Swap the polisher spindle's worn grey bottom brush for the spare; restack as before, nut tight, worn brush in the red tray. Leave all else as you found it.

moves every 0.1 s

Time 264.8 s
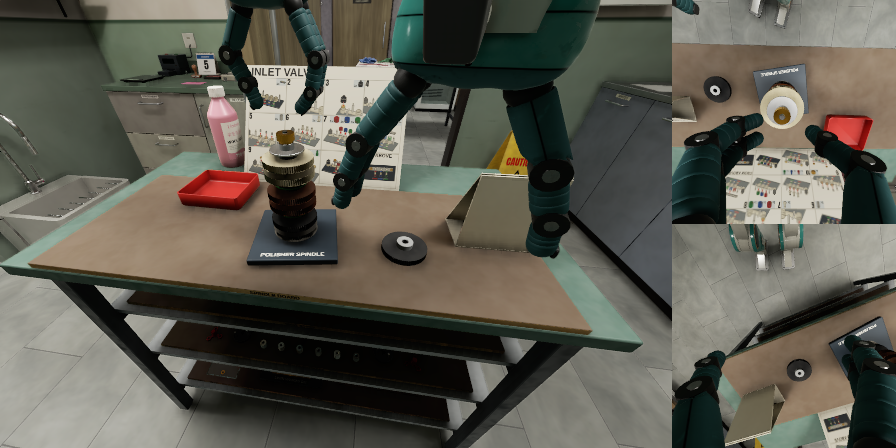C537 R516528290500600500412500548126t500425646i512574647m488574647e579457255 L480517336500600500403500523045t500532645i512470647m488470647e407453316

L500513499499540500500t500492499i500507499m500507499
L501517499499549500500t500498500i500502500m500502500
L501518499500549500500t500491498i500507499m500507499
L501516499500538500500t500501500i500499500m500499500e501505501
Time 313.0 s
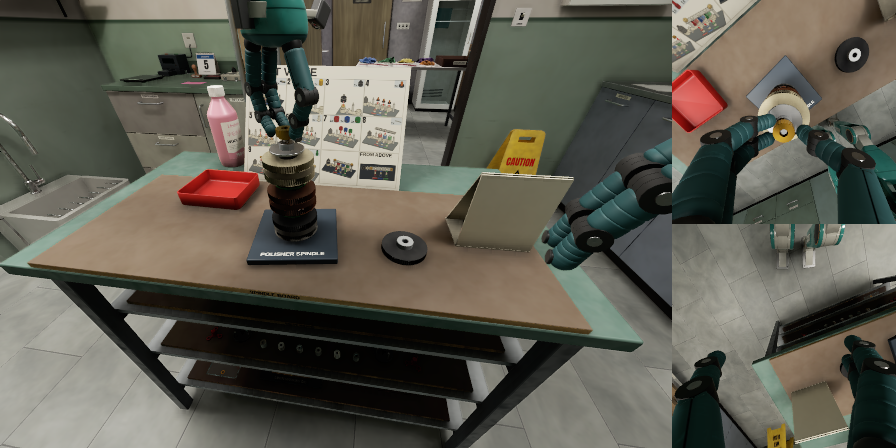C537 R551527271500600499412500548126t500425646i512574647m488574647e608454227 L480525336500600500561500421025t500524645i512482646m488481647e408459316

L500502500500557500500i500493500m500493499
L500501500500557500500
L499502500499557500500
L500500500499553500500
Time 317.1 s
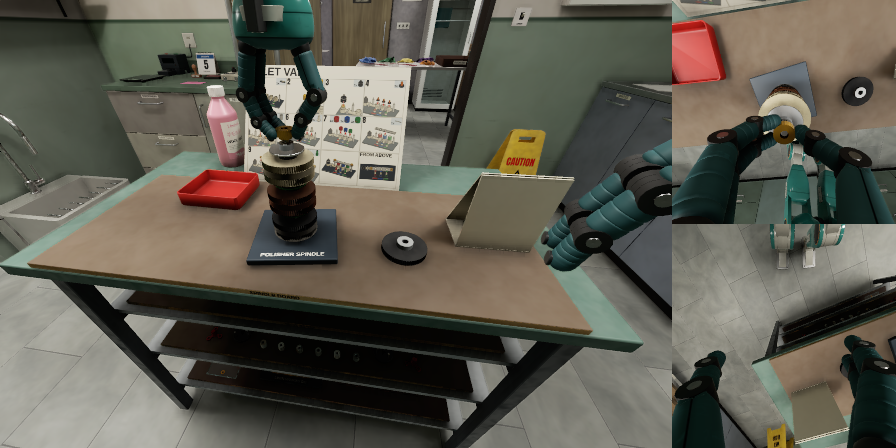C537 R551528271500600499412500548126t500425646i512574647m488574647e608454227 L480526336500600500594500466015t500519645i512488647m488486647e408459316

L500498499500511500500t500502500i500498500m500498500
L500499499500529500500t500503500i500497500m500497500
L500500499500547500500t500504499i500496499m500495499
L500500500499555500500t500508500i500488499m500490499
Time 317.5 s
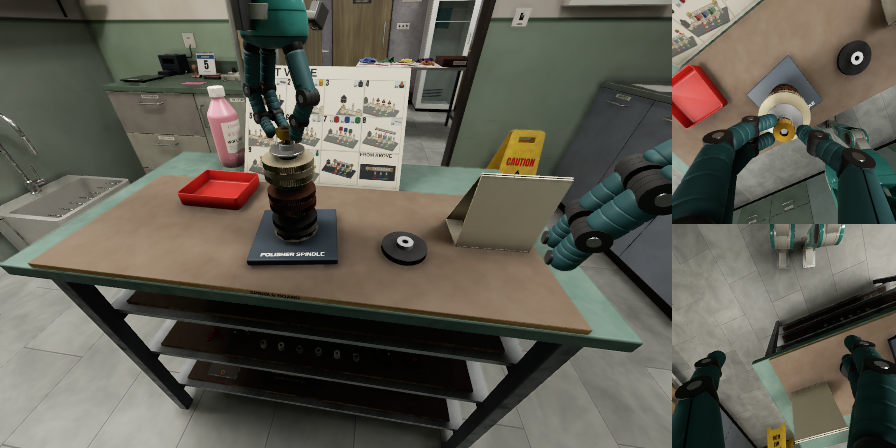C537 R551528271500600500412500548126t500425646i512574647m488574647e608454227 L480526336500600500565500424023t500523645i512484647m488482647e408460316

L500501500499556500500t500505500i500487499e500499500
L501501500500557500500t500502500i500491500m500494500
L500501500500556500500t500499500i500497500
L500501500499557500500
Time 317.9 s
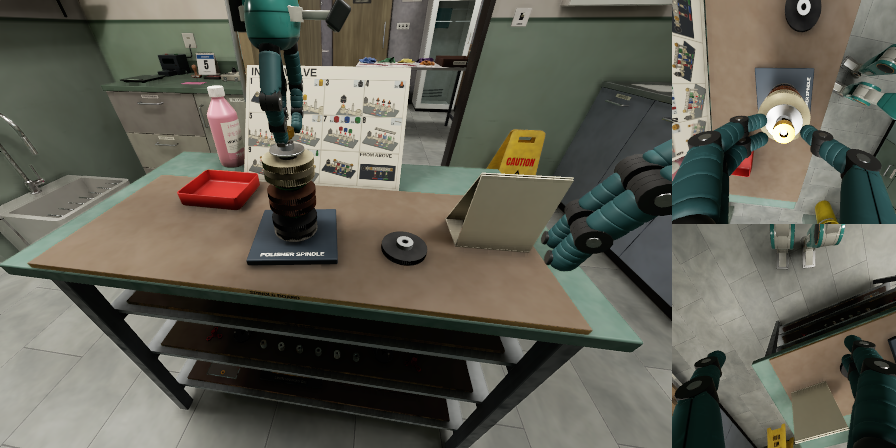C537 R551528271500600499412500548126t500425646i512574647m488574647e608454227 L480526335500600500485500401035t500527645i512474646m488475646e407460316

L500501501500553500500
L500500501500533500500
L500500500
hold
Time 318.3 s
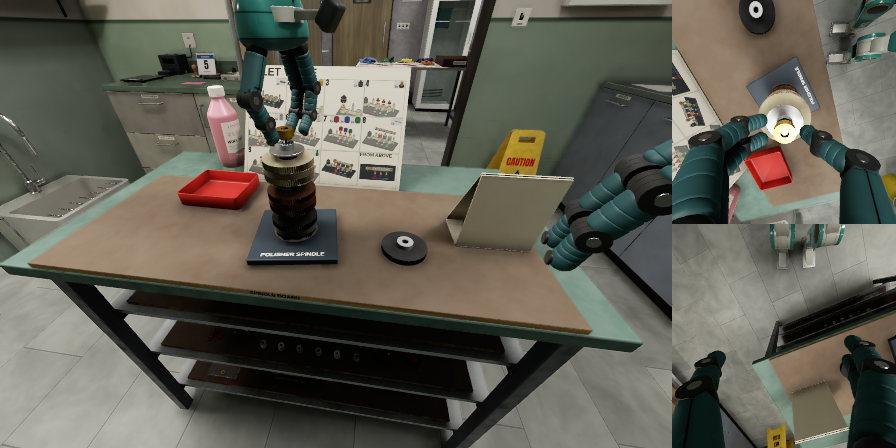C537 R551528271500600499412500548126t500425646i512574647m488574647e608454227 L480526336500600500447500415035t500526645i512474646m488475646e407461316

hold
Lt500497500i500503500m500504500
Lt500496500i500504500
L500500500500499500500m500505500
L500500500500497500500t500496500i500504500m500505500
L500500500500494500500t500496500i500504500m500505500e500496500
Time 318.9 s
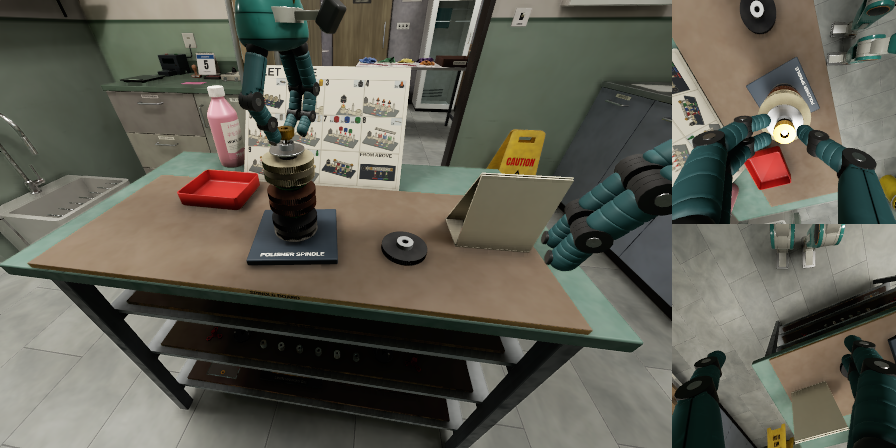C537 R551528271500600499412500548126t500425646i512574647m488574647e608454227 L480526336500600500449500414026t500522645i512478646m488479646e407461316

L500500500500488500500t500496500m500505500
L500499500500471500500t500501500i500504500m500505500
L500500500500454500500m500505500
L500500500501447500500i500504500m500505500
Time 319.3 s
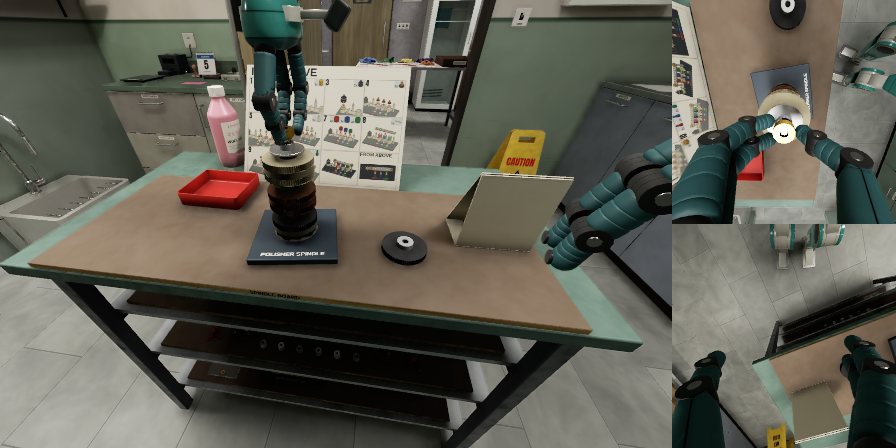C537 R551527271500600499412500548126t500425646i512574647m488574647e608454227 L480526336500600499489499401021t500521645i512482646m488485647e408460316

L500500500501447500500m500501500
L500500500500446500500i500504501e500497500
L500500500500446500500m500499499
L500500500501446500500i500504500
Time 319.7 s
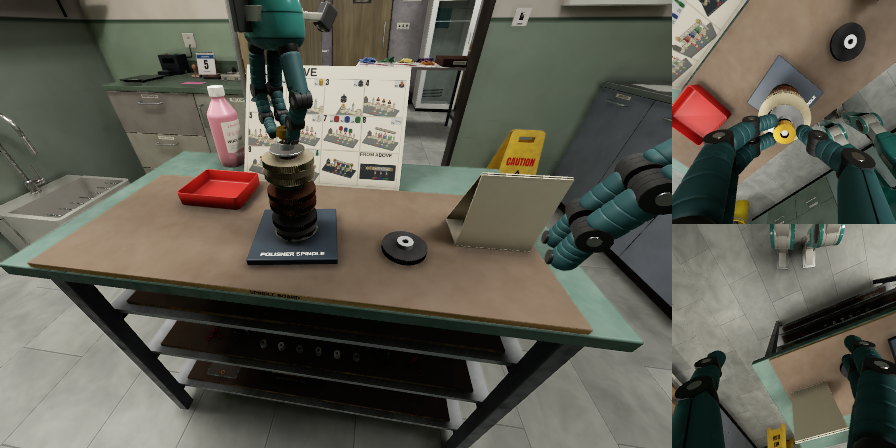C537 R551527271500600499412500548126t500425646i512574647m488574647e608454227 L480526336500600500565500424020t500522645i512485647m488485647e408459316

L500500499501450500500i500501499m500502499
L500499499500469499500t500493498i500505498m500507498
L500497500t500486495i500510496m500513496
L501497500500498500500t500482493i500513494m500515494
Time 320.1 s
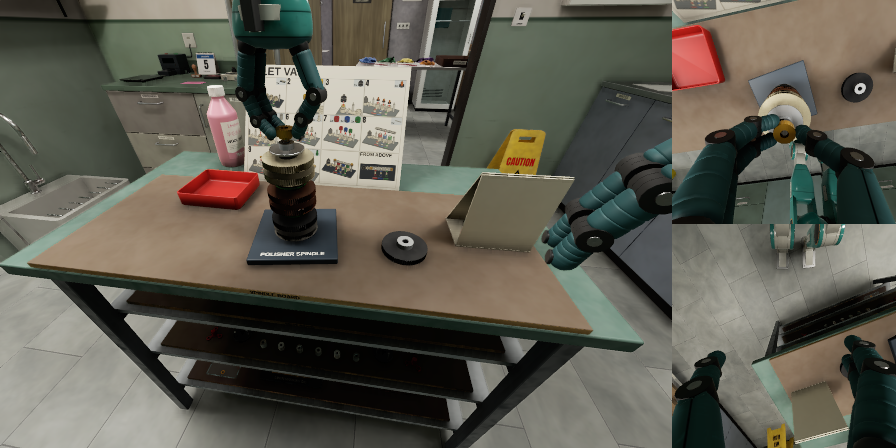C537 R551527271500600499412500548126t500425646i512574647m488574647e608454227 L480526336501600500593499463016t500520645i512487646m488486646e407460316

Li500513494m500515494
Lt500489496i500509496m500510496
L500498499t500490496i500508497
hold
Lt500489496i500509496m500511496
Lt500490496m500510496
Lt500488496i500510496m500512496
Lt500486494i500511495m500513495
Lt500484493i500513494m500515494
L500497499
L500496499
L500495499
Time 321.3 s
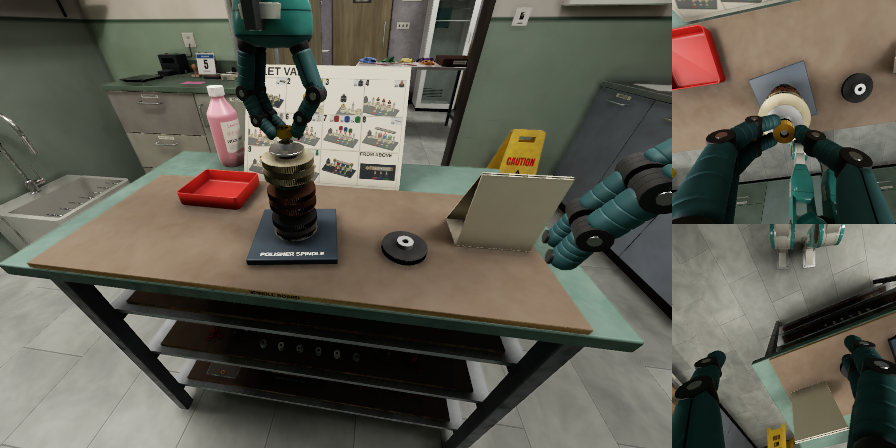C537 R551527271500600499412500548126t500425646i512574647m488574647e608454227 L480525336500600500593500463014t500519644i512488646m488487646e407459316

hold
hold
L500500499
hold
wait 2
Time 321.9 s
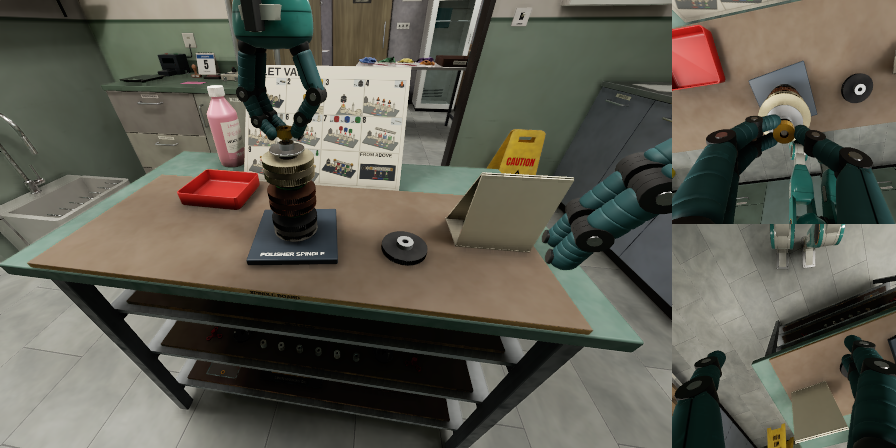C537 R551527271500600499412500548126t500425646i512574647m488574647e608454227 L480526336500600500593500463014t500519644i512488646m488487646e407460316

L500500500
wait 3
L500497499t500488495i500509496m500511495
L500495499500502500500t500496499i500503499m500504499
L501495499500505500500t500501500i500499500m500499500
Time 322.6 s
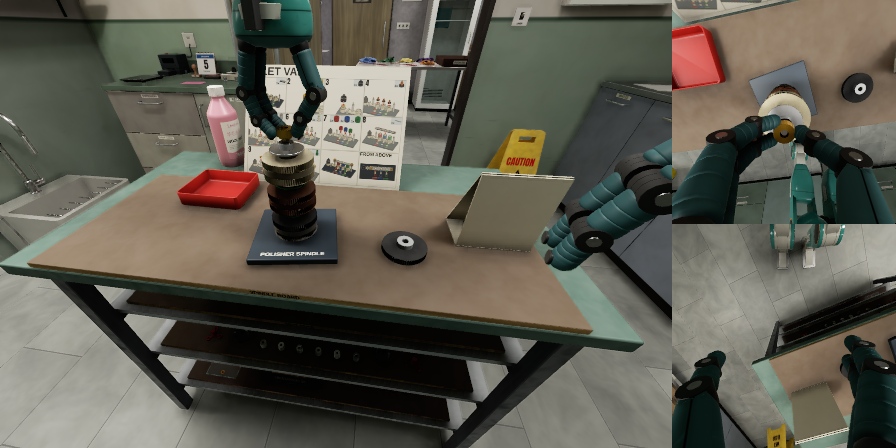C537 R551528271500600499412500548126t500425646i512574647m488574647e608454227 L480525336500600500593500462015t500519645i512488646m488486646e407460316

L501496499500511500500t500502500i500498500m500498500
L500497499500528500500t500503499i500497499m500497499
L500499500500546500500t500504499i500497499m500497499
L500501500499553500500t500506501i500490500m500490500
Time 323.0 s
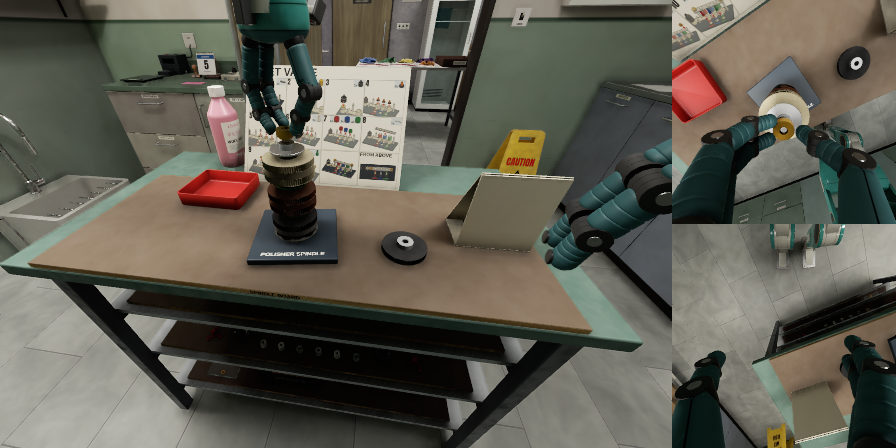C537 R551527271500600500412500548126t500425646i512574647m488574647e608454227 L480524336500600500569500428022t500522644i512484646m488483646e407460316

L500501500499554501500t500503501i500490500m500492500e501499500
L500500500500555500500t500502501i500492501
L500500500500556500500
L499502500500556501500m500499500
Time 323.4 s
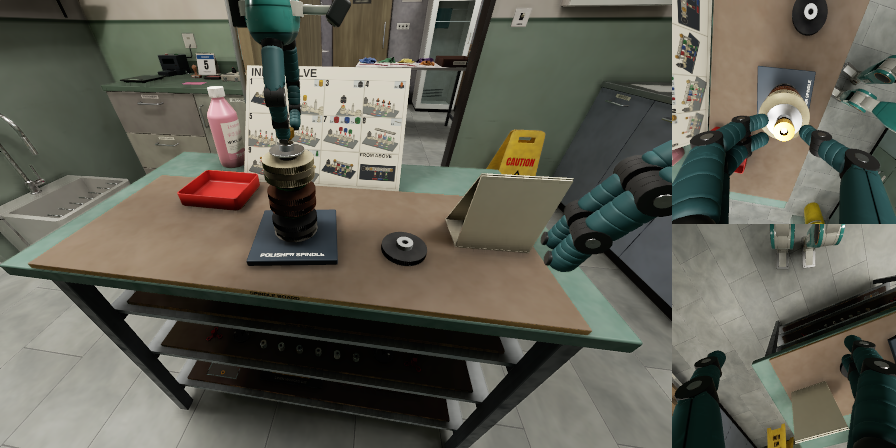C537 R551528271500600499412500548126t500425646i512574647m488574647e608455227 L480525335500600500494500400034t500526645i512475646m488475646e407460316

L500500501500555500500
L500500500499555500500e500498500
L500500500499555500500
L500500500500556500500
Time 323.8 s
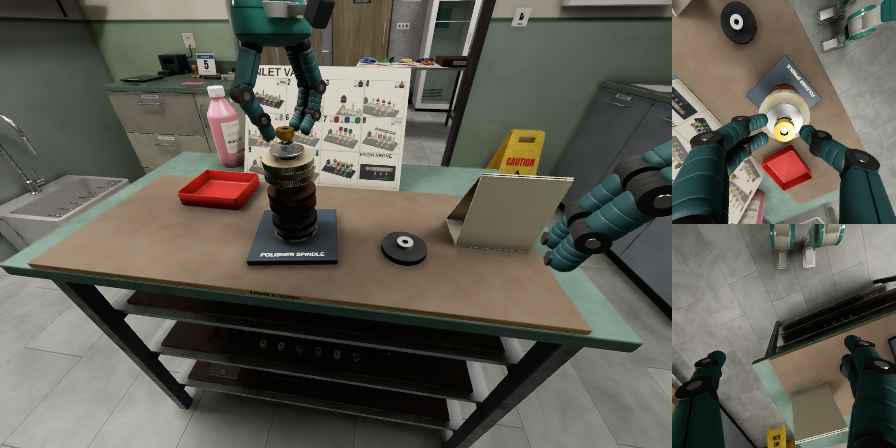C537 R551528271500600499412500548126t500425646i512574647m488574647e608454227 L480525336500600499421500438034t500526645i512475647m488475646e408460316

L500500500500555500500
L500500500500555500500
L500500500500555500500e500498500
L500501500500555501500
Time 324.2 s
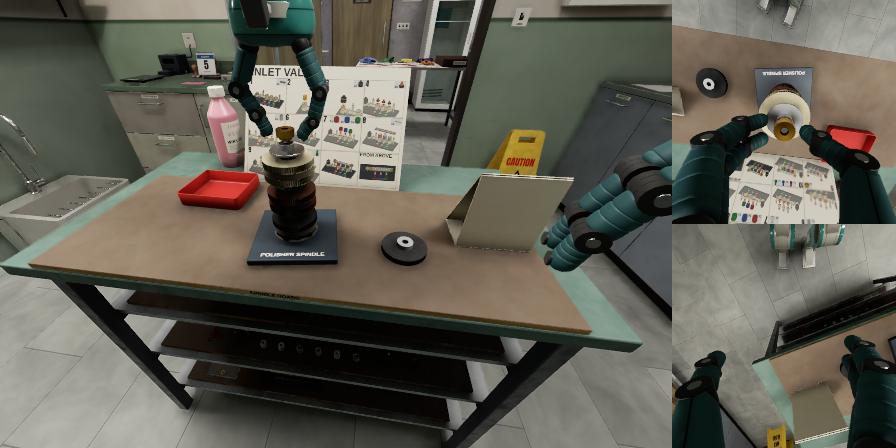C537 R551528271500600499412500548126t500425646i512574647m488574647e608454227 L480525336500600500401501517034t500526645i512475647m488475646e407461316

L500500500500555501500
L500500500499556500500
L500500500499556500500
L500500500500555500500e500498500
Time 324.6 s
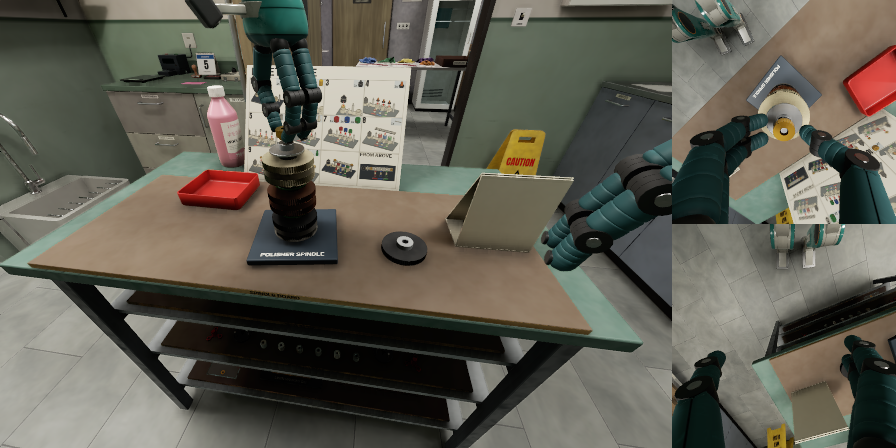C537 R551528271500600499412500548126t500425646i512574647m488574647e608454227 L480525336500600499447501585034t500526645i512475647m488475646e407461316

L500500500500555500500
L500500500500555500500
L500501500500555500500
L500501500500555500500
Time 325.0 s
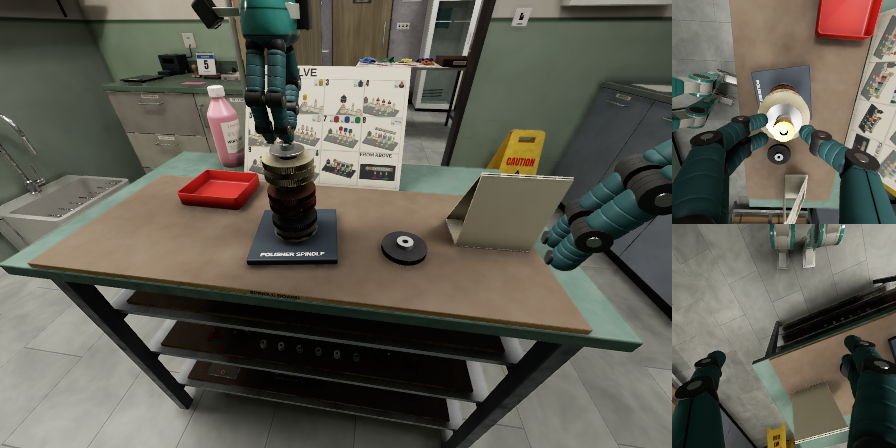C537 R551528271500600499412500548126t500425646i512574647m488574647e608454227 L480525336500600500527500596034t500526645i512475647m488475646e407461316

L500500500500555501500e501498500
L500500500500556501500
L500500500499552500500
L500501500499532500500
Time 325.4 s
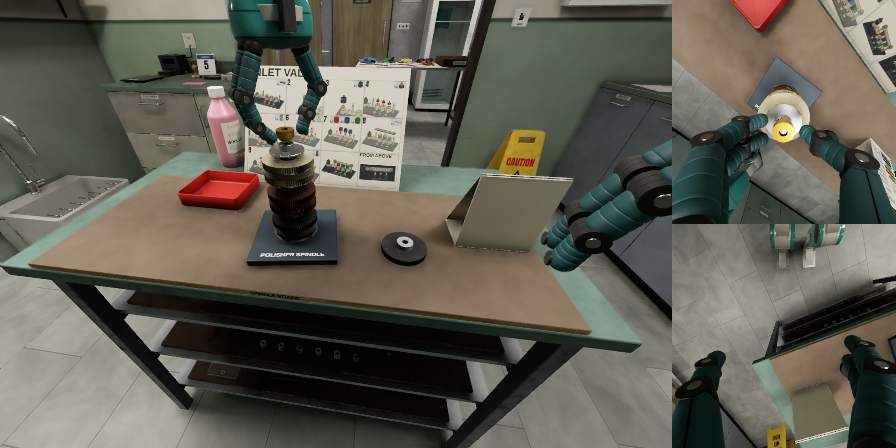C537 R551528271500600499412500548126t500425646i512574647m488574647e608455227 L480526336500600500589500546034t500526645i512475647m488475646e407462316

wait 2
L500500500500500500500
hold
Lt500496500i500504500m500503500
Li500505500m500504500
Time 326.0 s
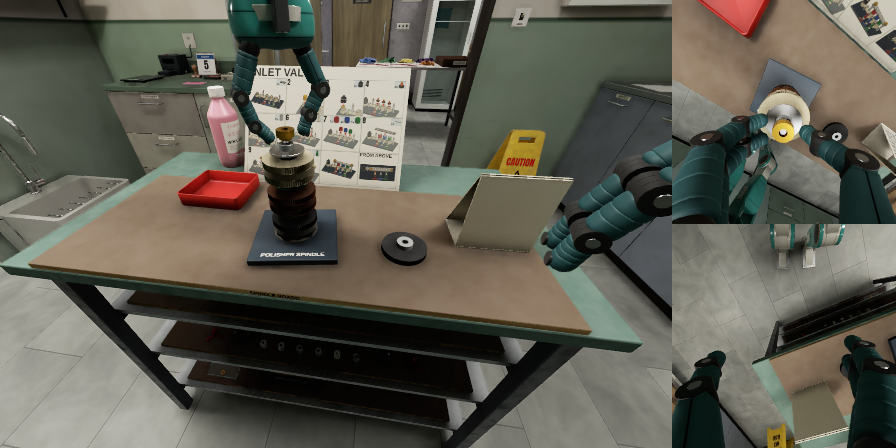C537 R551528271500600499412500548126t500425646i512574647m488574647e608454227 L480526336500600500593500538033t500525645i512475647m488475646e408462316

Lt500496500i500505500m500504500
L500500500500499500500t500496500i500505500m500504500
L500500500500497500500t500496500i500505500m500504500
L500500500500494500500t500496500i500505500m500504500
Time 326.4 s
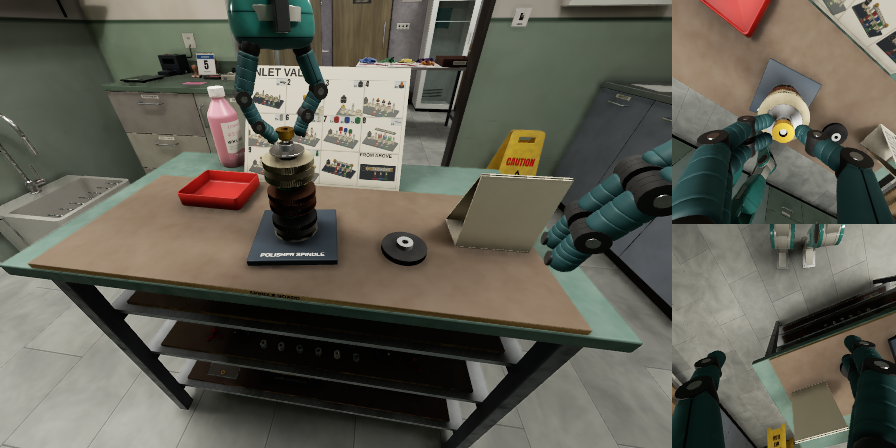C537 R551528271500600499412500548126t500425646i512574647m488574647e608454227 L480526336500600500592500540022t500520645i512481647m488480646e408462316

L500499500500488500500t500496500i500505500m500504500
L500499500501469500500t500501500i500505500m500504500
L499499500501451500500i500501500m500504500e499496500
L500499500500444500500t500499500i500501500m500499500
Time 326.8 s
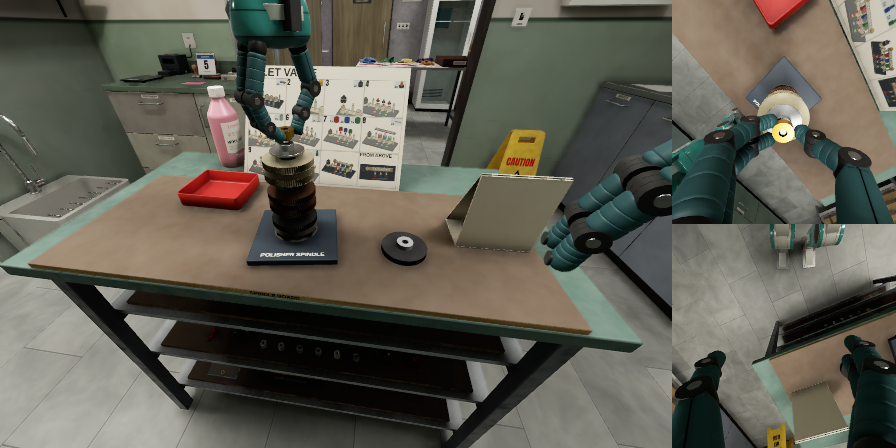C537 R551528271500600499412500548126t500425646i512574647m488574647e608454227 L480525336500600500566500576019t500520646i512485647m488484647e407461316

L501498500500443499500t500490497i500505498m500504498
L501498500501441499500t500483494i500511496m500509497
L500499499500442500500t500482493i500513495m500512496
L501498499500443500500t500482492i500514494m500513495e501497500
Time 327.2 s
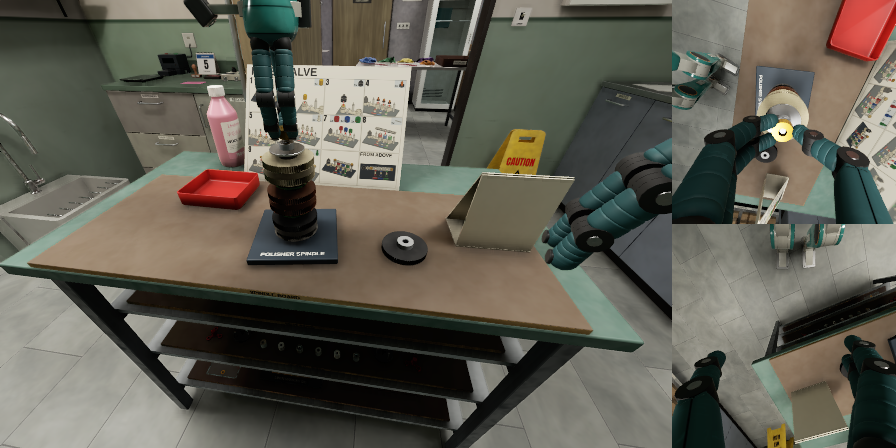C537 R551527271500600499412500548126t500425646i512574647m488574647e608454227 L480525336500600500484500599015t500517645i512486647m488485646e407461316

L501498499500442500500t500482492i500514494m500513495
L501498500501442500500
L502499500501441500500
L502498500501442499500e500497500
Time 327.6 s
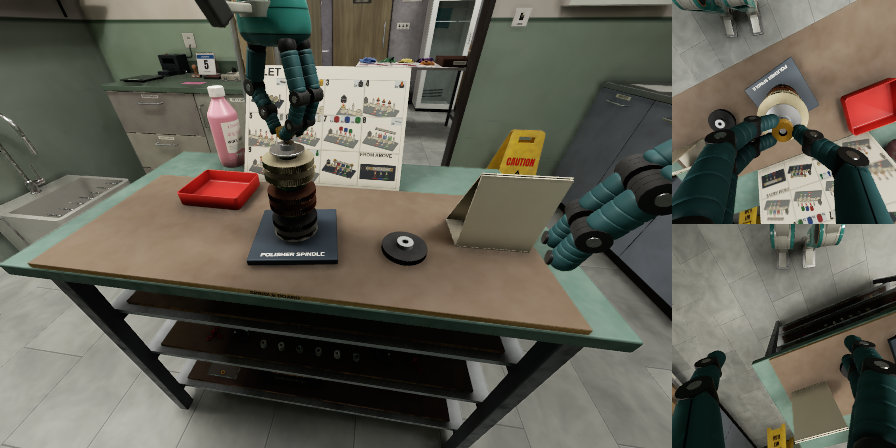C537 R551528271500600500412500548126t500425646i512574647m488574647e608454227 L480525336499600500414500550014t500517645i512486646m488485646e408461316

L501498500501442499500
L501498501500442499500
L501498501500443499500
L501498501501442500500e501497500
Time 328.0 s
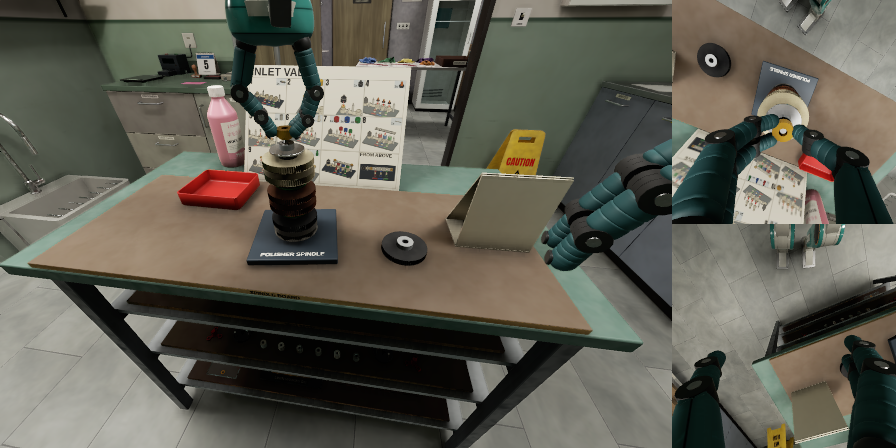C537 R551528271500600499412500548126t500425646i512574647m488574647e608454227 L480525335500600499406500466014t500517645i512487646m488485646e407461316

L501499501501442500500
L501498501501442500500
L501498502500441500500
L500499502500441500500e500497500
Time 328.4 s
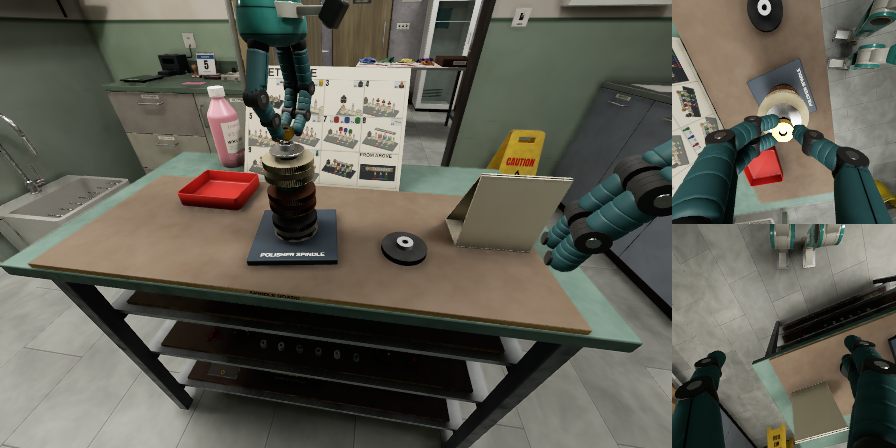C537 R551528271500600499412500548126t500425646i512574647m488574647e608454227 L480525335500600499467499406014t500517645i512487646m488485646e408461316

L500498501501442500500
L500498501501442500500
L500499501501442500500
L499499501501441500500
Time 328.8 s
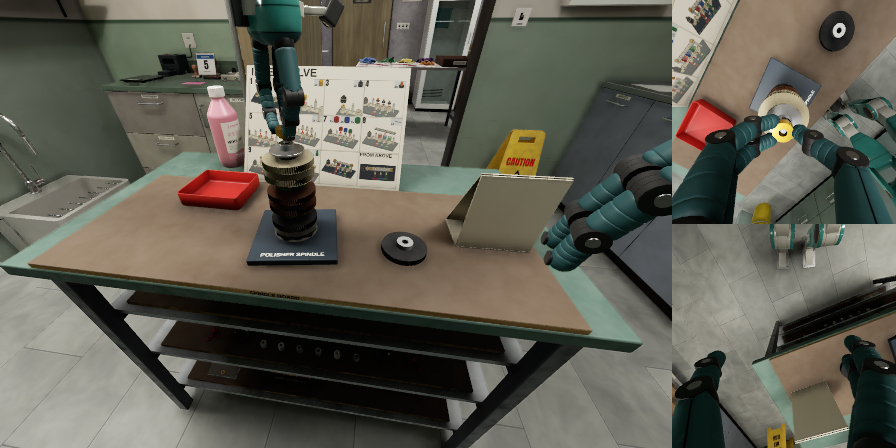C537 R551528271500600500412500548126t500425646i512574647m488574647e608454227 L480525335500600500552500414014t500517645i512487646m488485646e408460316

L499500500501442500500e499497500
L499500500500442500500
L500500500500446500500
L500499500500466500500
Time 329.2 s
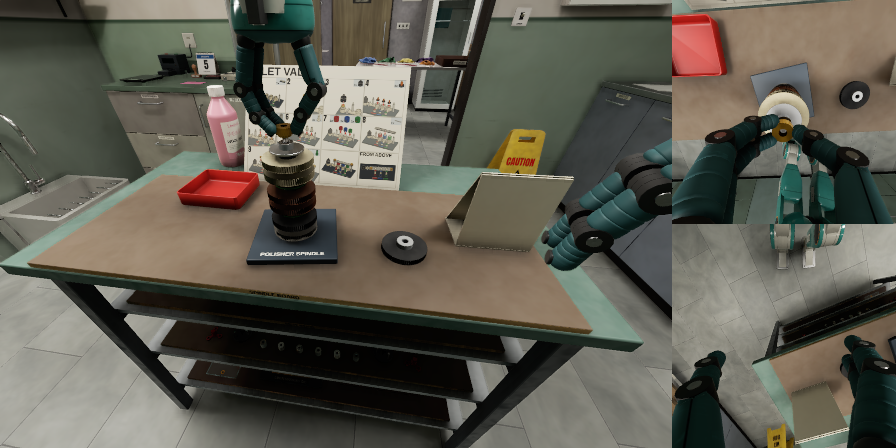C537 R551527271500600499412500548126t500425646i512574647m488574647e608454227 L480524336500600500598500483014t500517645i512487646m488485646e408459316

L500500500500488500500
Lt500484493i500511495m500510496
Lt500487495i500508497m500508497
L500500500500500500500t500490497i500506498m500506498
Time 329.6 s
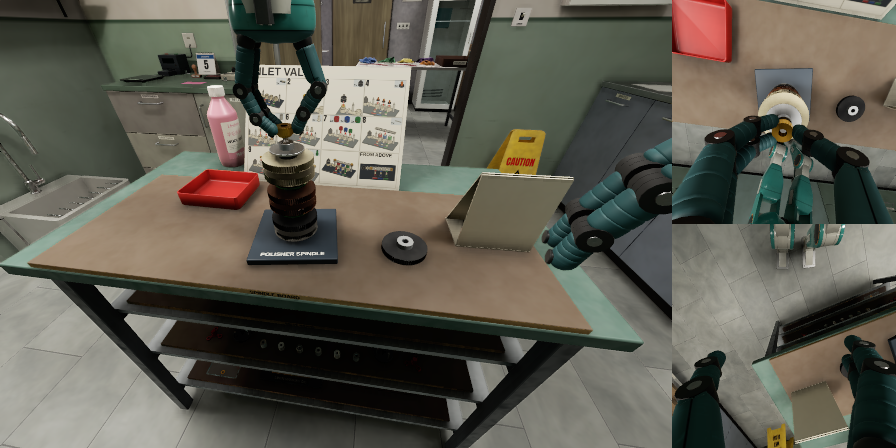C537 R551527271500600499412500548126t500425646i512574647m488574647e608454227 L480524336500600499600500493014t500517645i512486646m488485646e408460316

L499501500t500497499i500503499m500502499
L499502500500499500500t500501500i500500499m500499500
Lt500502500i500498500m500498500
Lt500503500i500497500m500497500
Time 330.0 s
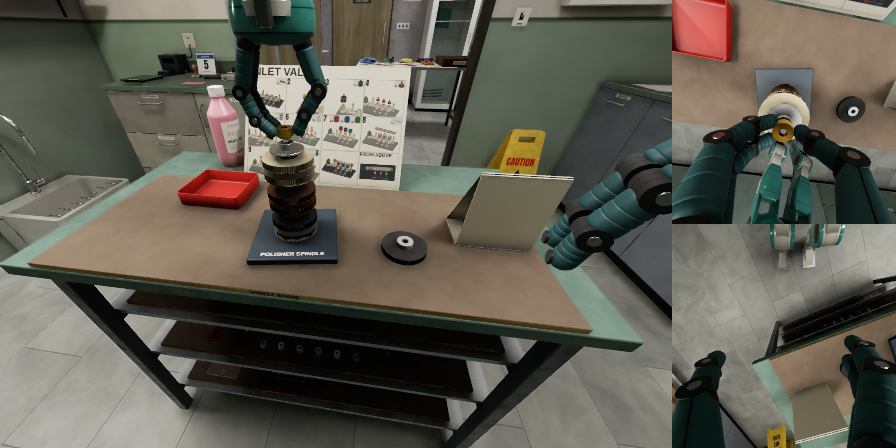C537 R551527271500600499412500548126t500425646i512574647m488574647e608454227 L480525336500600499600500494018t500519646i512485646m488483646e408460316

L500501500500502500500t500504500i500496500m500496500
L500501500500505500500t500513500i500485500m500488500
L500500500500505500500t500519500i500479500m500480501
L500500500500504500500t500525500i500473500m500474500
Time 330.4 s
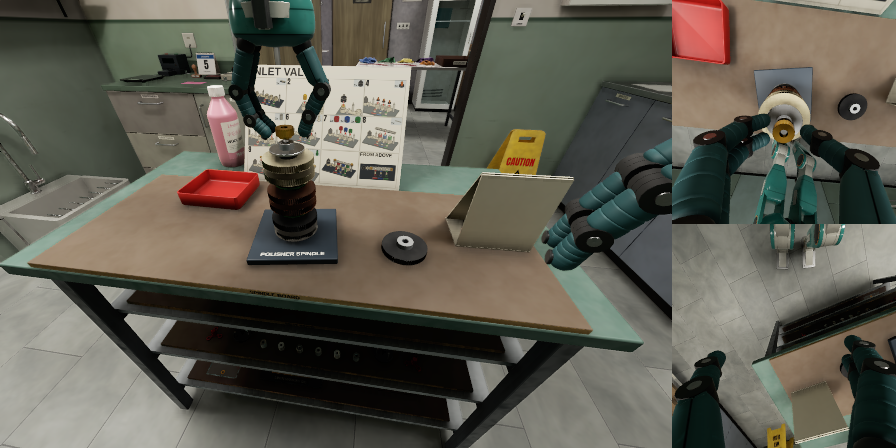C537 R551527271500600499412500548126t500425646i512574647m488574647e608454227 L480525336500600499599500489040t500530646i512473647m488473646e408460316

L500501500500504500500t500523500i500475500m500475500
L500501500500505500500
L500501500500505500500
L500501500500504500500
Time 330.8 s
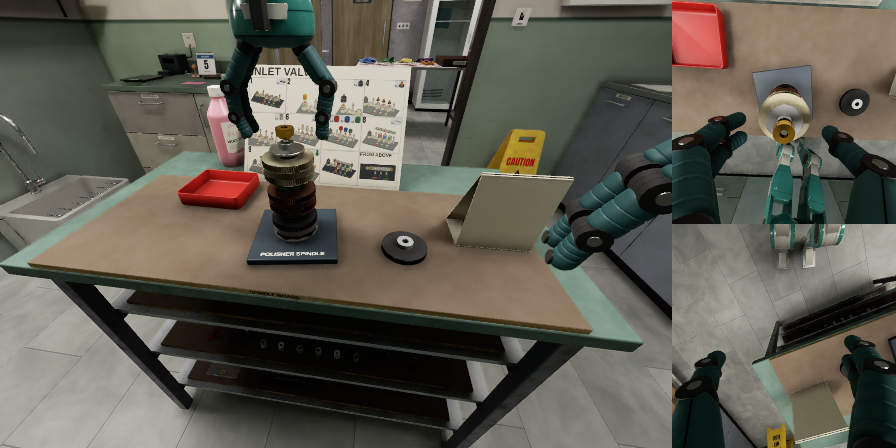C537 R551527271500600499412500548126t500425646i512574647m488574647e608454227 L480526336500600499598500482085t500552646i512450647m488450647e408460316

L500503500500504500500
L500505500500504500500
L500506500500504500500
L501506500500504500500
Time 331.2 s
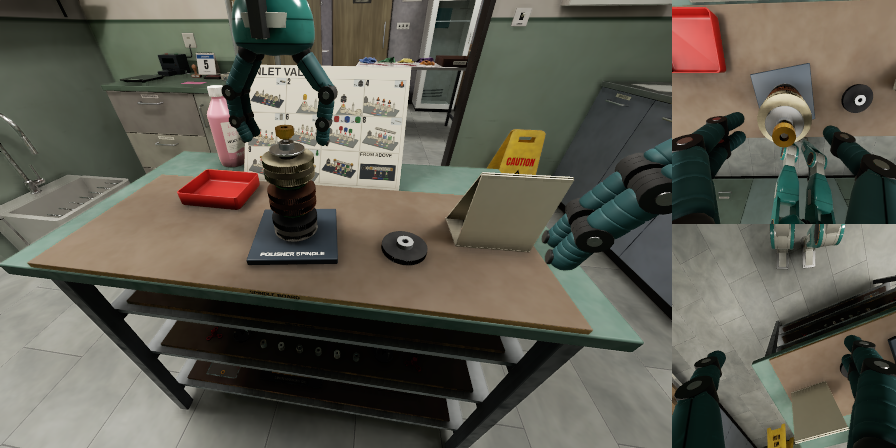C537 R551527271500600499412500548126t500425646i512574647m488574647e608454227 L480528336500600499597500476087t500553646i512449647m488449647e408461316

L500508500500504500500
L500509500500504500500
L500509500500504500500
L500509500501504500500
